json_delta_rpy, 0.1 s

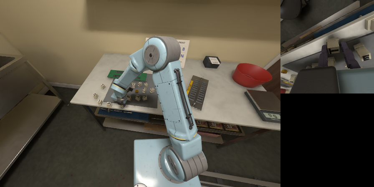R 415 288 833, 0 1 -100, 41 91 1, 33. Base. Camera 16 182 1450, 63 -2 -78, -4 -100 0

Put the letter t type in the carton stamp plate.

{"arm": {"grip": 0.00}}
